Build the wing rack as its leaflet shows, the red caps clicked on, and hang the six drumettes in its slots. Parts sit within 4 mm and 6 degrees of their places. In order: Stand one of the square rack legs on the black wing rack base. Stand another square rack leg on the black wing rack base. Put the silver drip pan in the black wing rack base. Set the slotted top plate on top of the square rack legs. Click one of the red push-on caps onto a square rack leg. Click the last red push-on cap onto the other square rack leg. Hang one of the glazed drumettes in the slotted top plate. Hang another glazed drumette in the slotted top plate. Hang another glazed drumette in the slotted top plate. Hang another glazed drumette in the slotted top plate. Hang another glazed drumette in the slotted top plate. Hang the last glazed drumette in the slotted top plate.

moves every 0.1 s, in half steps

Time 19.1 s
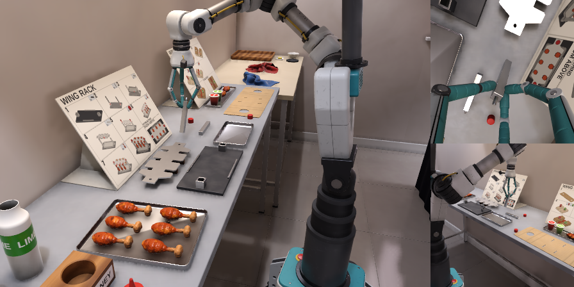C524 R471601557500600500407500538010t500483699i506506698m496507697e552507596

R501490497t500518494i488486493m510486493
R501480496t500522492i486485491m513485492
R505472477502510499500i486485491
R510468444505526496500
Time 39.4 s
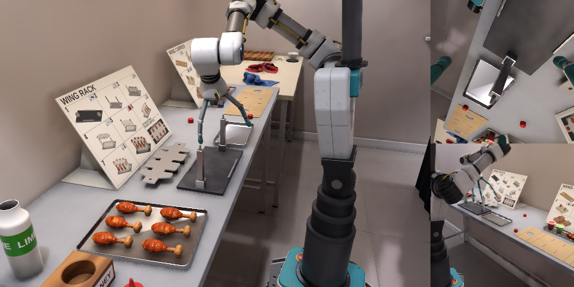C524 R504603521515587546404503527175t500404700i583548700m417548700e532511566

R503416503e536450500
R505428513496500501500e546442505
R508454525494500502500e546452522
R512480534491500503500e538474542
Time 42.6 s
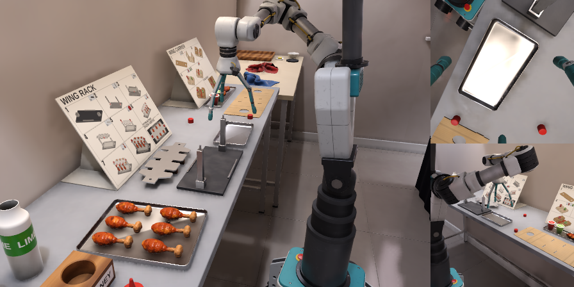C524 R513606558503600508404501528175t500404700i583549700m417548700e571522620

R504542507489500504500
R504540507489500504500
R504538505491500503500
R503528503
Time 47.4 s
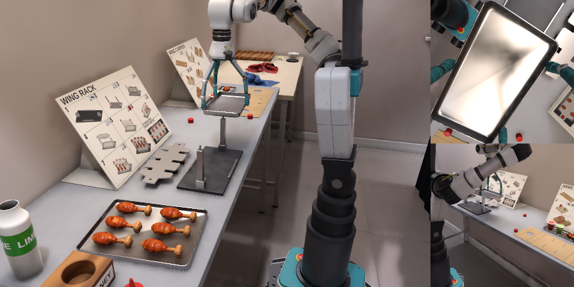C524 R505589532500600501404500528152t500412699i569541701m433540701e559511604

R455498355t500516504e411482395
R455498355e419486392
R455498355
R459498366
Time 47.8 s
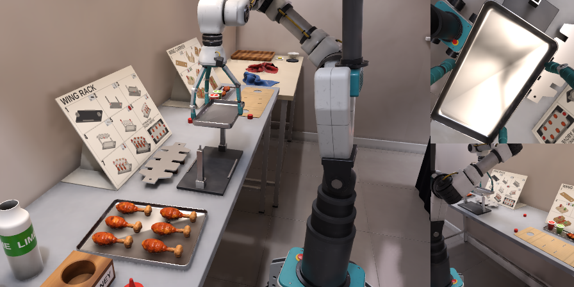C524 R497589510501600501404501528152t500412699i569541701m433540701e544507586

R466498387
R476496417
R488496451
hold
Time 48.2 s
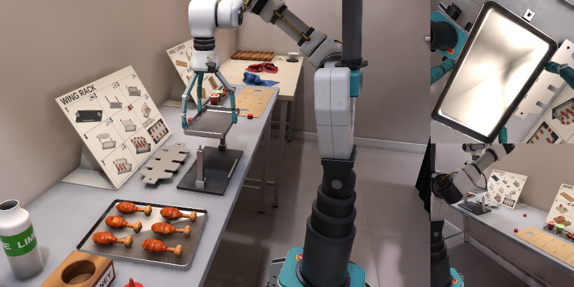C524 R492589494501600501404500528152t500412699i569541701m433540701e537508573

hold
R501498497498502501500
hold
hold
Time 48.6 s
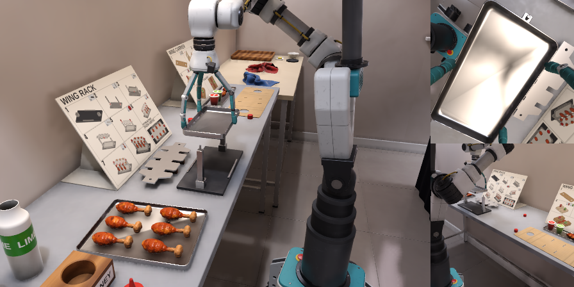C524 R492589494500600500404500528152t500412699i569541701m433540701e537508573

R499508498500500500500
R497522499
R497562499e485520501
R499600498
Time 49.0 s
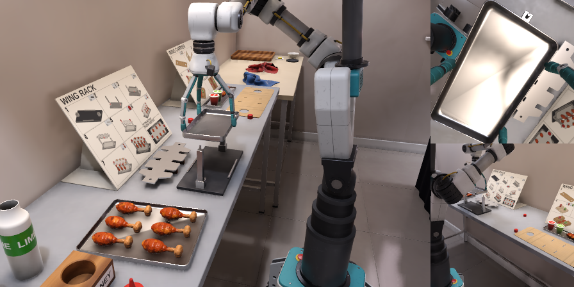C524 R492593494500600500404500528152t500412699i569541701m433540701e536509573

R501632497
R501642497
R501628497e467550496
R501604497
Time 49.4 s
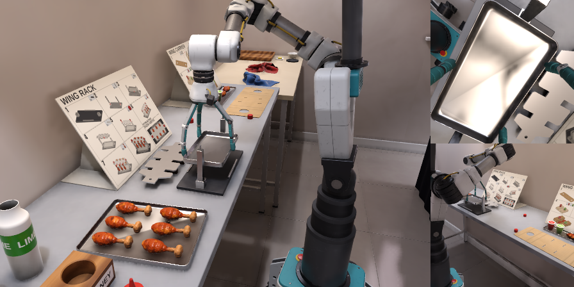C524 R492614494501600500404501528152t500412699i569541701m433540701e531517573

R503576497
R503556497t500512503i499494501m502493501
R501536497t500504501i500498500m500497500
R501518497t500499500i501500500m499500500
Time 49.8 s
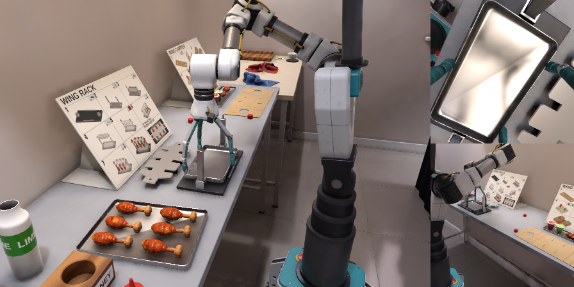C524 R492625494500600500404500528153t500411699i569542701m433541701e528521572

Rt500499500i501500500m498500500
Rt500499500i502501500m498501500
Rt500498500i503501500m497501500
Rt500495500i507503500m492504500
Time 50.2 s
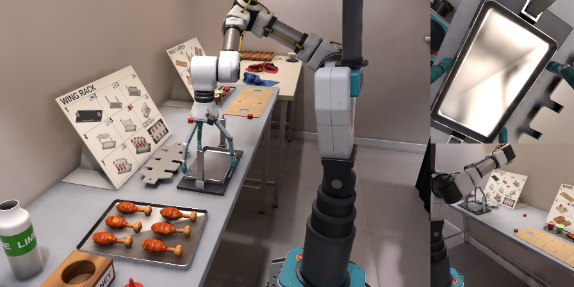C524 R492626494500600500404500528158t500408699i571543701m430542701e528521572

Rt500494500i510504499m489505499
Rt500497501i508504499m490504499
Ri505502499m494502499
R501496497
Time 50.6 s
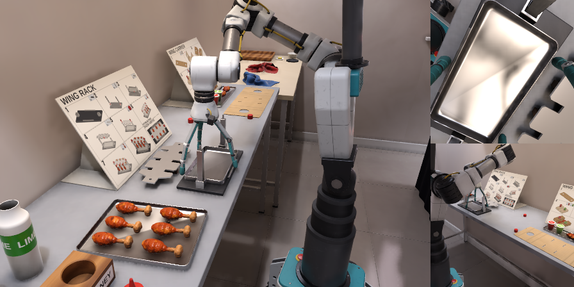C524 R492626494500600500404500528175t500403700i582548700m418547700e528521572

R501480497
R497462499t500503500i499499500m502499500
R479448505t500508500i494496500m507496500
R453444512t500511499i491495499m509495499
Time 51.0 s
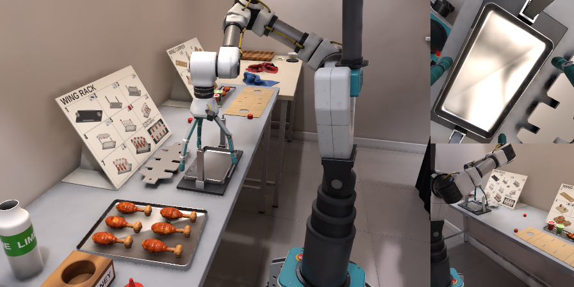C524 R491622494500600500404500528171t500408700i580546700m421546700e529520573

R422454520t500511499i492495499m509495499
R399470526t500511500i492495499m509495499e488516489
R386482524t500513500i490494500m510494500
R380490520t500513500i490494500m511494500
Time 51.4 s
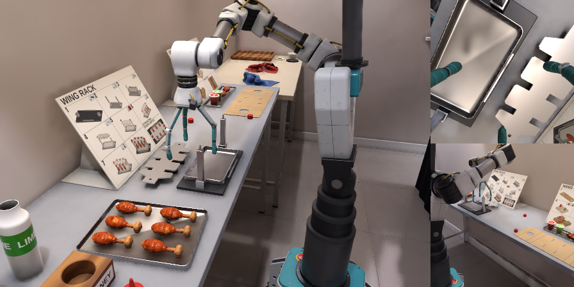C524 R477616498501600500404501528141t500424699i567539699m434538699e527522572

R380494513501498502500t500505500i496498500m501499500
R385498510t500510501i487493501m514492501
R400498504t500503500i498499500m503498500
R422498501t500503500i497498500m503498500
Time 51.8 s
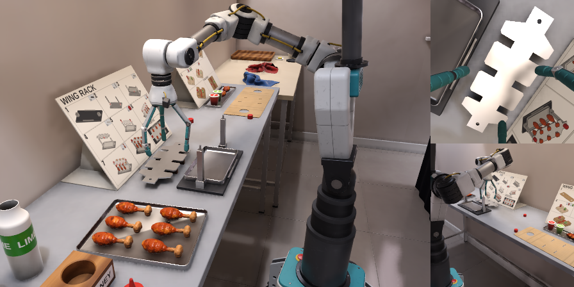C524 R459615500501600499404501528115t500436700i556532700m445531700e522529565

R451498500t500498500
Rt500499500m499501500
hold
R499498498
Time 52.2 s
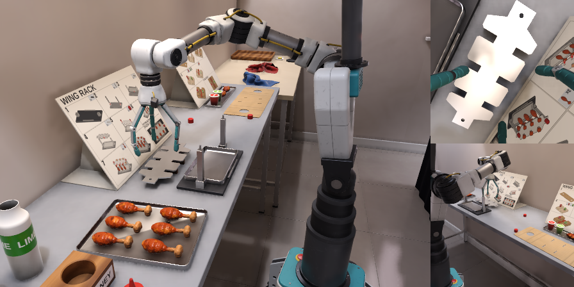C524 R452615500500600500404500527120t500434700i557533700m443533700e520531562

hold
hold
R503528497e496508493
R505554496
R505566496500498500500
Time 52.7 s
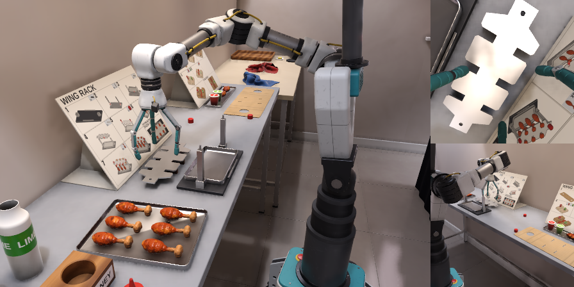C524 R453620500500600500404500528120t500434700i557533700m443533700e520532561

R503556497t500503500i498499500m502499500
R502536499t500505500i496498500m504498500
Rt500505500
R501506497t500505500i496498500m504498500
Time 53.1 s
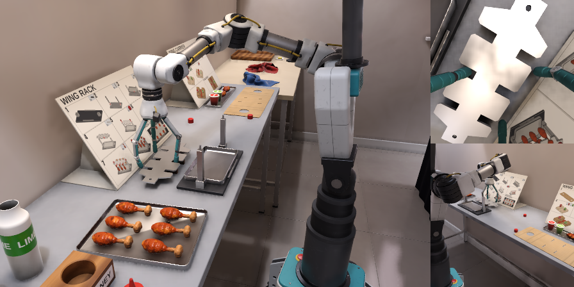C524 R453626500500600500404500527111t500439700i554531700m446531700e519535562

Rt500505500i496498500m504497500
Rt500505500i496498500m504497500
Rt500505500i496498500m504497500
Rt500505500i496498500m504498500
Rt500501500i496497500m504498500
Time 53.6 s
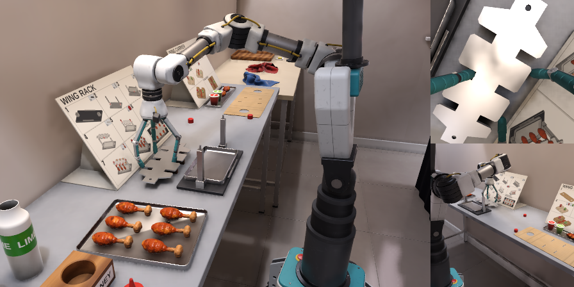C524 R453626500500600500404500527098t500445700i548528700m452528700e519535562

Rt500499500i496497500m504498500
R502498499i496497500m500499500
Ri496497500m499500500
Ri496497500
Ri496497500
Ri500499500
Rt500505500i496497500m506497500
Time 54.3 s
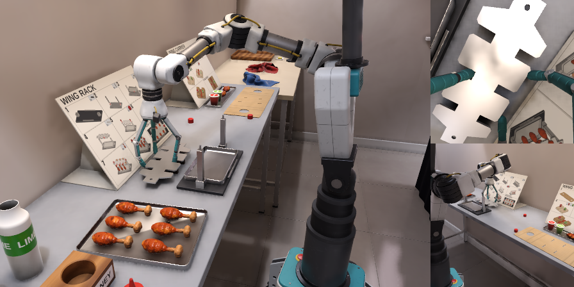C524 R453626500500600500404500527096t500443700i544526700m453527700e519535562

Rt500510500i490493499m511493499
Rt500513499i485490498m515491498
Ri488490498m510492499
Rt500516498i490489498m508491499
Rt500515499i492488499m506490500
Ri493488499m505490499
hold
R502498499i494487498m505489499
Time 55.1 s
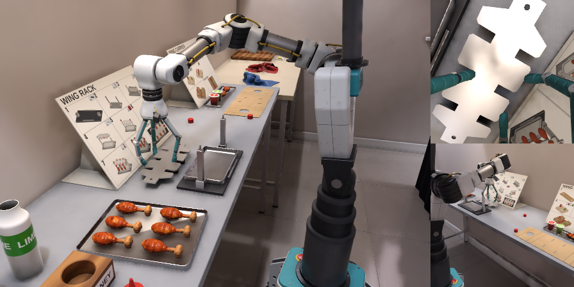C524 R453627500500600500404500527084t500445699i537524699m461525699e519535562

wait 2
R502482499t500515499i495487499m504489499
R506462498
R520432495i496487499m503489499
R540412493500502500500e519450513
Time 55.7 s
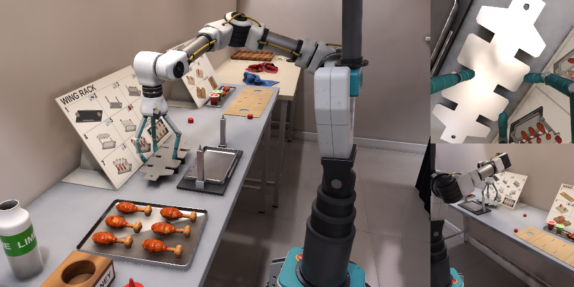C524 R453622500500600500404500527085t500444699i538524699m461524699e520533563

R557398489e529434516
R568394488
R571394486
R573398486
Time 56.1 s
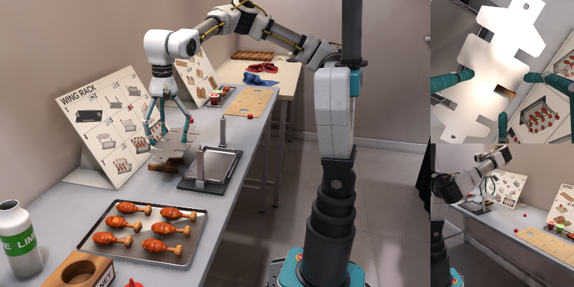C524 R463607499499600500404499527085t500444699i538523699m461524699e525522566

R578410486499502498500
R586424486e536448519
R596446484e540450524
R604466482
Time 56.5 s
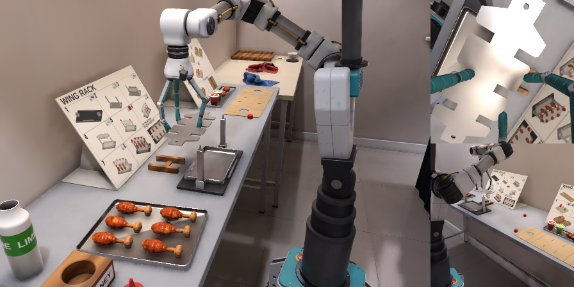C524 R475594497499600499404500528085t500444699i538523699m461524699e532513570

R597482482499502498500i496488499m502489499
R581492485
R552496491
hold
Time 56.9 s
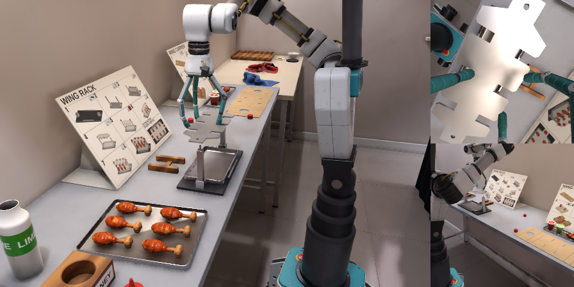C524 R489592495499600499404500529085t500444699i538523699m460523699e536508573

hold
hold
hold
hold
hold
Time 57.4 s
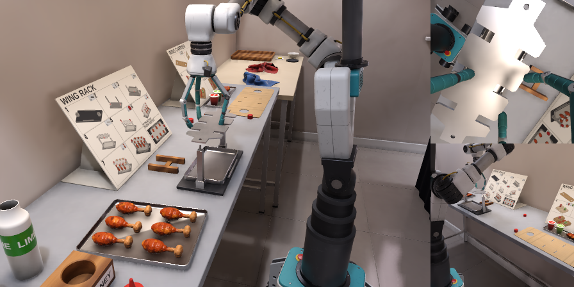C524 R490592494500600499404500529085t500444699i538523699m460523699e536508573

R501498496
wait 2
R499506496502500499500
R499514496
R499518496
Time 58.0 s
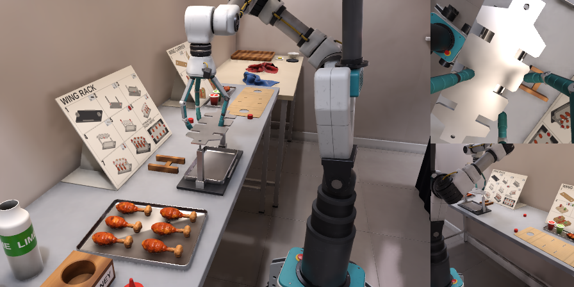C524 R490594494500600500404500529085t500444699i538523699m460523699e536509573

R499518498
R501514497
R501512497
hold
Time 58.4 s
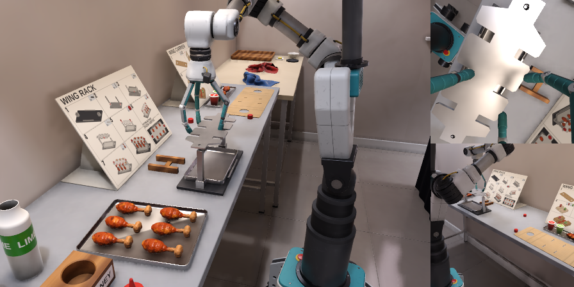C524 R489597494500600500404500529085t500444699i538523699m460523699e535510573

hold
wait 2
R501506497
R501514497t500512500i496492500m502493500
R501516497t500504500i499497500m501497500
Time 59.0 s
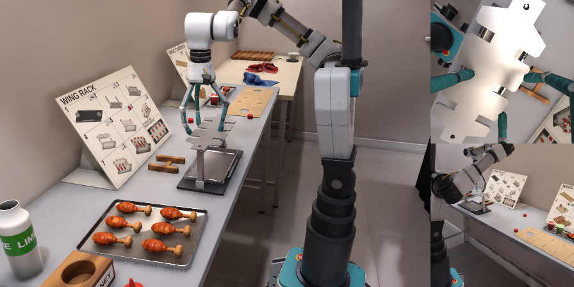C524 R489598494500600500404500529085t500444699i538523699m460523699e535511573

Rt500499500i501500500m499500500
R501504497t500499500i501501500m499501500
Rt500499500i502501500m498501500
Rt500498500i503501500m497501500
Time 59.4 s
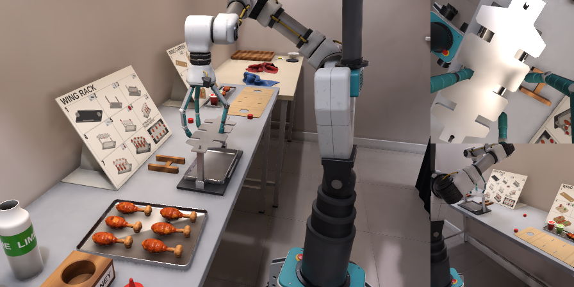C524 R489599494500600500404500529089t500441699i539525700m459525699e534511573

Rt500495500i507503500m493503500
Rt500490500i515507500m487507500
Rt500490500i516508500m486508500
Rt500495500i511505500
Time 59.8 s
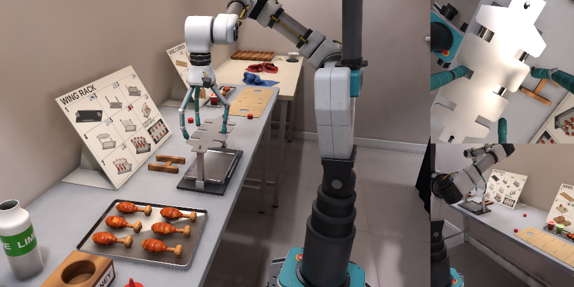C524 R490600494500600500404500529115t500431699i553531700m447531700e534511573

Rt500501500m496502500
R501484497t500503500
R501468497i500499500m501499500
R498446513t500506500i495497500m506496500e518480511
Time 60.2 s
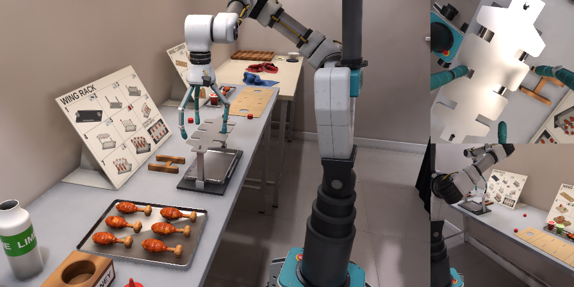C524 R489598494500600500404500529120t500433699i557533700m443533699e534511573

R496436537t500511500i490494500m510494500
R489444580t500513500i490495500m510494500
R482464622t500513500i490494500m510494500
R477484656t500513500i490494500m510494500e549520606
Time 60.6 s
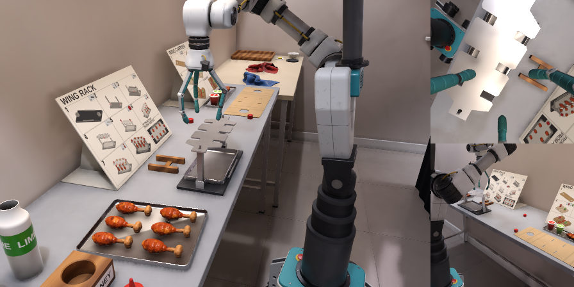C524 R488589504500600500404500529093t500447699i546527700m455526699e540509580

R474494672t500512500i490494500m510494500e554526608
R475498673t500512500i490494500m510494500e556530603
R476500673t500512500i489494500m510494500e556534597
R477512668t500512500i489494500m510494500e551540588
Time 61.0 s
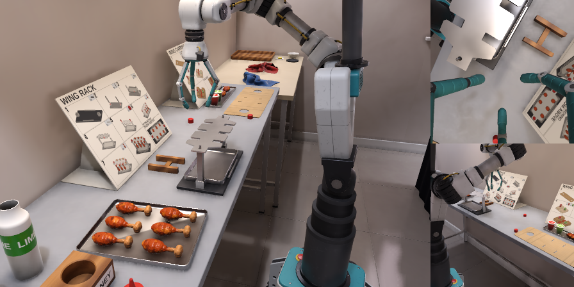C524 R484589532500600499404501529062t500464699i533519700m468519700e548513597

R476526665t500501500i497499500m502499500e547546581
R478548658t500511497i486492496m515492496e542552574
R478568651t500503500i497498500m503498500
R478584647t500503501i498499501m502499501
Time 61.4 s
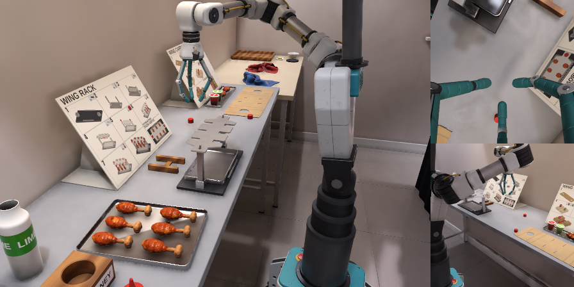C524 R480595558500600499404501529036t500475698i521512698m480512698e556520609

R479594644t500507499i490494498m510494498
R479598642t500500501i501500500m499501500
R481598642503500501500t500498501m497502501e524568547
R484588626i507504502e520556535
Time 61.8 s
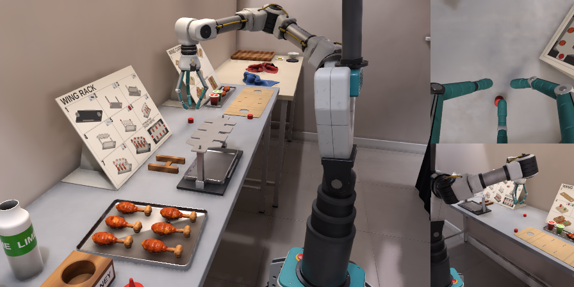C524 R476611581501600499404501529037t500474699i521512699m479512699e560532618

R487572604e515542525
R492548568e508534516
Re503518508
R498508511
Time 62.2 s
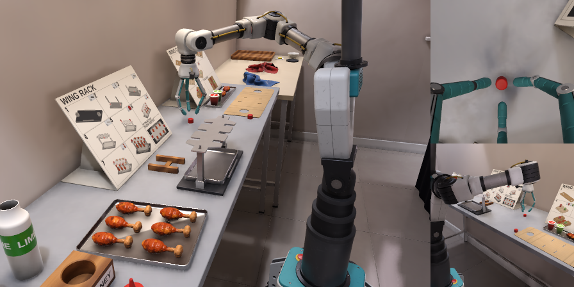C524 R475620595500600500404501529041t500473700i524513700m476514700e562537622

hold
hold
hold
R502522495
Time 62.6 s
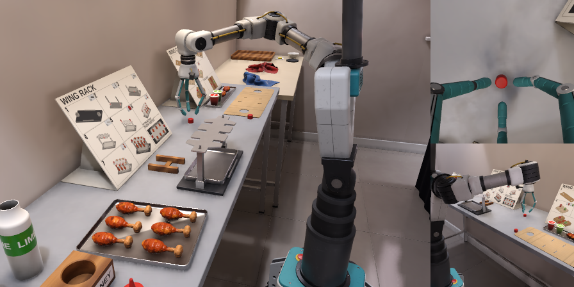C524 R474621595500600500404500529041t500473700i524513700m476514700e562537622

R506542494
R508552493
R505546496t500503500i497499500m503498500
R503528497t500505500i495498500m505497500
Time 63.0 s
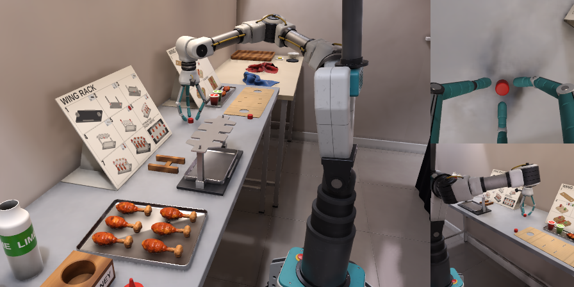C524 R475628595500600500404500529040t500474700i523513700m477513700e562541622

R501514497t500505500i495497500
Rt500505500i496497500m505497500
Rt500505500i496497500m505497500
Rt500505500i496497500m505497500
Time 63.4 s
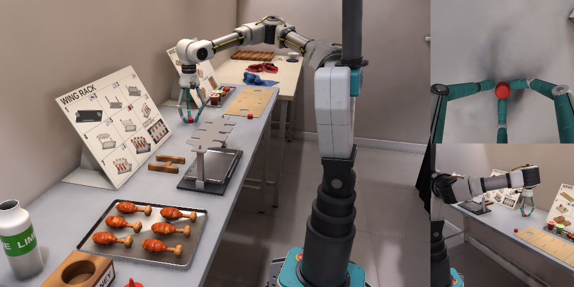C524 R475630595500600500404500529025t500481700i517510700m484509700e562542623

Rt500505500i495498500m505497500
Rt500506500i495498500m505497500
Rt500506498i492496497m508496497
Rt500511495i485491493m515491493
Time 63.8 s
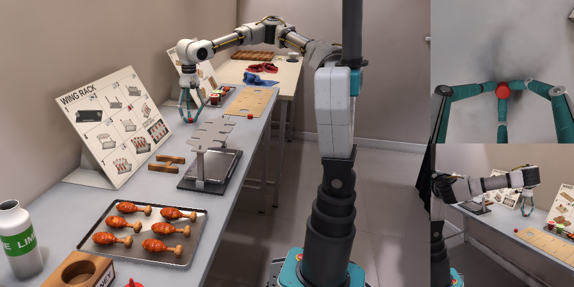C524 R475630595500600500404500529020t500484700i515509700m486509700e562542623

Rt500516493i478487490m522487490
Ri479488491m521487491
Rt500515495
R502488495
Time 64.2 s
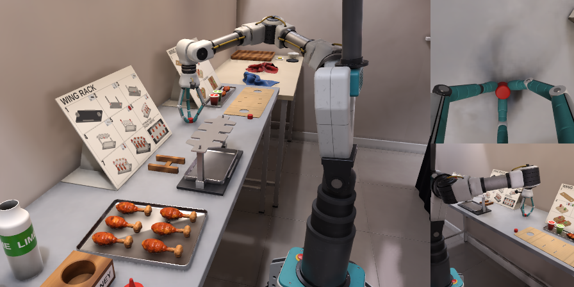C524 R475630595500600500404500529018t500485699i514508699m487508699e562542623

R502470495
R512448473
R529428435e508460493
R545416396e508446487
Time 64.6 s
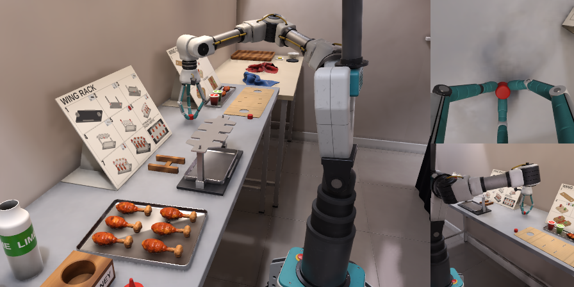C524 R476624592500600500404500529018t500485699i514508699m487508699e563539622

R554406372e504440482
R560406361e502436476
R562406359
R561408357
